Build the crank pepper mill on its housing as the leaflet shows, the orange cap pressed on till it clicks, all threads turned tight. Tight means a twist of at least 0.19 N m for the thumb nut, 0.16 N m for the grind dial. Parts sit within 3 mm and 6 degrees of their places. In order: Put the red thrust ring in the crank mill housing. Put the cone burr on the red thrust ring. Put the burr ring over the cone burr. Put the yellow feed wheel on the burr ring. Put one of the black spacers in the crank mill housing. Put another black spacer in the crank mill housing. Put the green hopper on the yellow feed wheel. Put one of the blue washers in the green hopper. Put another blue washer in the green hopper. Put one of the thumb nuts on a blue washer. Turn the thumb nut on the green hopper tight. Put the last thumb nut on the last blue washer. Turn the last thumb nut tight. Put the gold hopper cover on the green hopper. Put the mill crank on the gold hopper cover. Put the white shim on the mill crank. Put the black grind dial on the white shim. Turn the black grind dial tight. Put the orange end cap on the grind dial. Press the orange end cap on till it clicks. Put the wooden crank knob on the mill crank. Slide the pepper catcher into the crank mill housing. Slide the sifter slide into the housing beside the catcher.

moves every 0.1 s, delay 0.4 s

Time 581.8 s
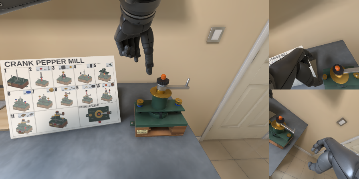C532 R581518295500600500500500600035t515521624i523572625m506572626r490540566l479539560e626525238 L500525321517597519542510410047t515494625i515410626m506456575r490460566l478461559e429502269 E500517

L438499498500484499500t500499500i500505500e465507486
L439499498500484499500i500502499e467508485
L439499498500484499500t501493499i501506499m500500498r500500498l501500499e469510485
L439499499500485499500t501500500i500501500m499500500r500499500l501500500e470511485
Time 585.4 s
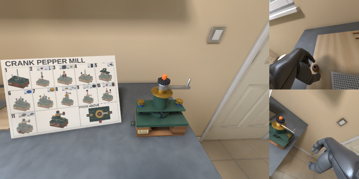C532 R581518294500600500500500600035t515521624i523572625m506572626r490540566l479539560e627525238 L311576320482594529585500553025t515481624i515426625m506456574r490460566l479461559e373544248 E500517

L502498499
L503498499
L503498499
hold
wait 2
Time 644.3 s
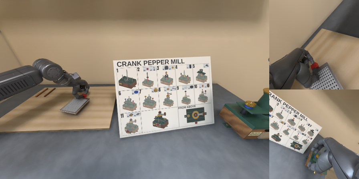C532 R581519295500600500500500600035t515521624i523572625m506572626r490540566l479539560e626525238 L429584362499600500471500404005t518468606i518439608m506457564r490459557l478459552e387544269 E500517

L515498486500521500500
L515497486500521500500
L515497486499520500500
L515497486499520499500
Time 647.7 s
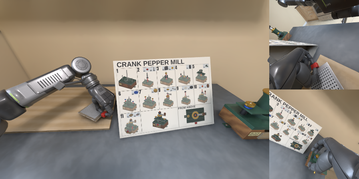C532 R581519295500600500500500600035t515521624i523572625m506572626r490540566l479539560e626526238 L468585328500600501413499549006t518468606i518439608m506455563r490458556l478459551e403552284 E500517

L500512499e501502501
L500506499
hold
hold
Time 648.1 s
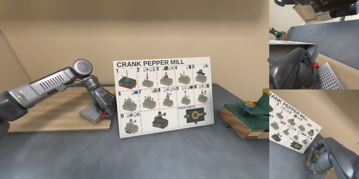C532 R581519295500600500500500600035t515521624i523572625m506572626r490540566l479539560e626526238 L467589329498600502415497552006t518468606i518439608m506455563r490458556l478459551e404553284 E500517

hold
hold
Lt500494497i501507497
Lt499500500i500501500
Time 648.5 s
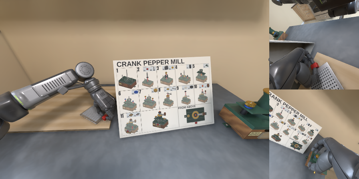C532 R581519295500600500500500600035t515521624i523572625m506572626r490540566l479539560e626525238 L468591329498600502415497553006t518468606i518439608m506455563r490458556l478459551e403553284 E500517

Lt500501500i500499500
Lt500502500i500498500
Lt500503501i500497500
Lt500504501i500497500
L499499499t499505500i499495500m500501504r500500503l500500502
Lt499503499m500501506r500501504l500501503
Lr501503505l501502506
Lm500500506r500501506
L499495499t500499500m500500506l500500503
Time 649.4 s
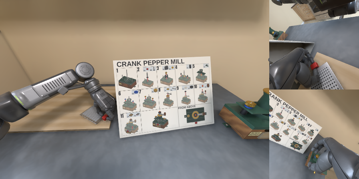C532 R581519295500600500500500600035t515521624i523572625m506572626r490540566l479539560e626526238 L468591328497600502415497553012t518472607i518436608m506455563r490458556l478459551e403553284 E500517

L499487499r500499503l500500502
L500479499r500500502l500500502
L500475499m500500501l501501502
L500479499
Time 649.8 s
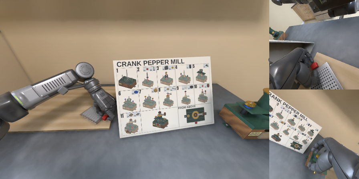C532 R581519295500600500500500600035t515521624i523572625m506572626r490540566l479539560e626525238 L467591328497600502415497553015t517474606i517432608m506456570r490460563l479461557e403553284 E500517

L499488499
hold
hold
hold
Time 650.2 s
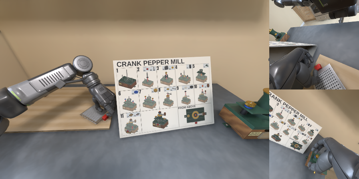C532 R581519295500600500500500600035t515521624i523572625m506572626r490540566l479539560e626525238 L467582329498600502415497553015t517474606i517432608m506456574r490460566l479461559e405550285 E500517

hold
Rt500496501i500505502m500496497
Rt500486502i498516503m499482486
Rt500475501i496525501m499473469
Rt500472498i495526497m500477460
Rt500479497i494518496m501488467
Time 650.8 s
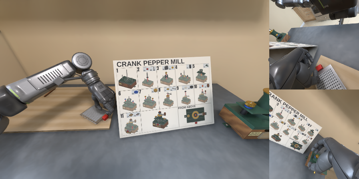C532 R581519295500600500500500600036t515521624i523573626m506571625r490540566l479539560e626525238 L467582329498600502415497553014t517473606i517432608m506456574r490460566l479461559e405550285 E500517

Rm501497482
Ri497504498m501499493
Rm500501495
hold
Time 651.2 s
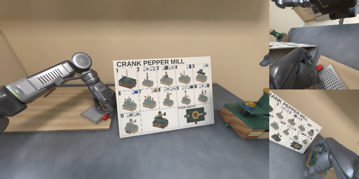C532 R581519295500600500500500600062t515495625i519600626m505544589r490540566l479539560e626525238 L467582329498600502415497553014t517473606i517432608m506456574r490460566l479461559e405550285 E500517

hold
hold
hold
hold
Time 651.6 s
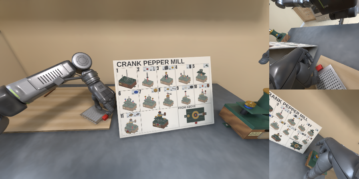C532 R581519295500600500500500600071t515488623i515605624m506543576r490540566l479539560e626525238 L467582329498600502415497553014t517473606i517432608m506456574r490460566l479461559e405550285 E500517

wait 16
R488494505500499500500t501510502i500489502 L497487498500498500500
R477489511500498499500t501516501i500483499 L495476496500494500500e495487494
R462484517500497498500t500516499i500483496 L490471492500488499500
R453483520501496497500t500512493i500487488 L485476489500483499500
R446488521501494497500t500511486i501488484 L483480487500480499500
R444494521501493497500t500510485i501490488e468478524 L483479487500479500500
R445502518502491496500t500510489i501490494 L484479487500479500500
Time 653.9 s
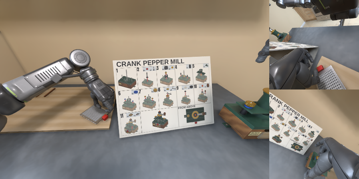C532 R575517298501600499498501600053t516499624i515591624m506544574r490540566l479539560e621520243 L466576328497600502412497548014t517473606i517432608m506456574r490460566l479461559e402546282 E500517

R445508515503490496500t501512494i501491499 L485479487500479500500
R446514513503489495500t501510498i500495500 L485480487500479499500
R445517512502489495500t501504499i501496500 L485479487500479499500
R445518511502489495500i500498500e469493520 L484479487500480500500e482491476
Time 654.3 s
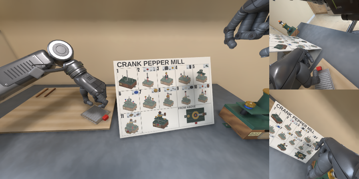C532 R558513306504600500491500600032t516513612i516577609m506544574r490540566l479539560e612513251 L461569324498600501404497526014t517473606i517432608m506456574r490460566l479461559e395544276 E500517

R445518511503489495500t500499500 L484478487500479500500e484489476
R446519511503489495500t500502500 L484478487500479500500
R447519511503489495500t500501499i500498499 L485479487500479500500
R447519512503488496500t500505499i501494498m500500498r500500498l500500498 L485479487500479500500
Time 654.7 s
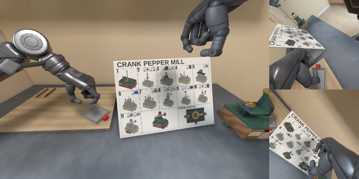C532 R537518312511599504477499597017t517524607i517569608m506544574r490540566l479539560e600509260 L455561319498600500400498498014t517473606i517432608m506456574r490460566l479461559e386542268 E500517

R447519512503488496500t500501500i500499500m501500500r500499500l501500500 L485479487500479500500
R447518512502488495500i500502501m500500501r500500501 L485479487500479500500
R447518511502489495500t500500501m500500501r500500501l500500501 L486479486500480500500
R447519511503489495500e455504512 L486479486501480500500
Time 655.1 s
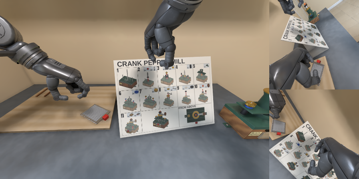C532 R515525317518598510462498593016t517525606i517567608m506544574r490540566l479539560e586506268 L449553314498600500405498469014t517473606i517432608m506456574r490460566l479461559e380538258 E500517

R448521511504488495500 L486479487501479500500
R453527510504487495500 L486479487500479500500
R458535509504485495500 L486479487500479500500
R469544508505484495500 L486479487500480500500e498491487
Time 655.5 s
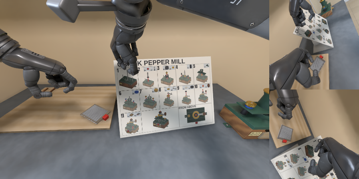C532 R494533322523596515448499585014t517526606i517567608m506543574r490540566l479539560e570508275 L443545309499600499417499444014t517473606i517432608m506456574r490460566l479461559e376536251 E500517

R480550506506483494500 L486479487500479500500
R491554502507483495500 L486479487500479500500
R497557500507484496500 L486479487500479501500
R500557500506487497500 L486478487500480501500
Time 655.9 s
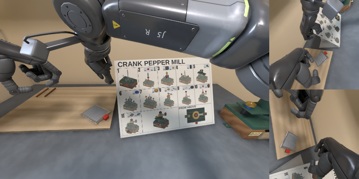C532 R474544327527593524433500575014t517527607i517568608m506543574r490540566l478539560e554512280 L437538305500600500437500422014t517473606i517432608m506456574r490460566l479461559e375534245 E500517

R501554500504490497500 L486479487500480501500
R501544500 L485479487501479500500
R501532499 L486480487501480500500
R501516499 L489483489500484500500
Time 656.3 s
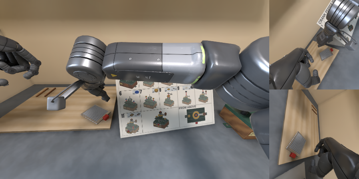C532 R468565329527589538418500557014t517527607i517568608m506543574r490540566l478539560e554521286 L430530300500600500462500408014t517473606i517432608m506456574r490460566l479461559e374531241 E500517

L492487491500488501500e503491495
R501499499 L496492495500493501500
hold
hold
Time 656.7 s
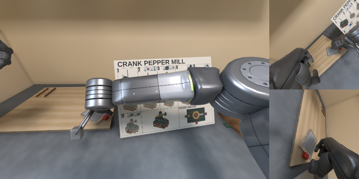C532 R468584330525586543413500550014t517527607i517568608m506543574r490540566l478539560e555529290 L424521295500600501492501400014t517473606i517432608m506456574r490460566l479461559e375526238 E500517

hold
hold
hold
L503498498
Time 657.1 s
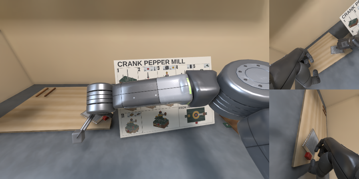C532 R468585330525587543413500550014t517527607i517568608m506543574r490540566l478539560e555529290 L422519293499600500500500400014t517473606i517432608m506456574r490460566l479461559e376524237 E500517

R502498500
L503499498
hold
hold
hold
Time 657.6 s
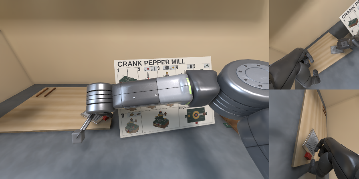C532 R468585330525587543413500550014t517527607i517568608m506543574r490540566l478539560e555529290 L422519293499600500500500400014t517473606i517432608m506456574r490460566l479461559e376524237 E500517

R501505498
R502511498
R502514498
R502510499
R501505499
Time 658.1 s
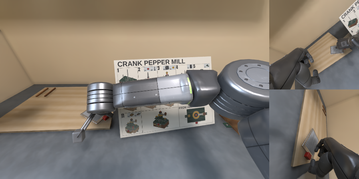C532 R468585330525587543413500550014t517527607i517568608m506543574r490540566l478539560e555530290 L422519293499600500500500400014t517473606i517432608m506456574r490460566l479461559e376524237 E500517

hold
hold
hold
Rt501505500i500495500
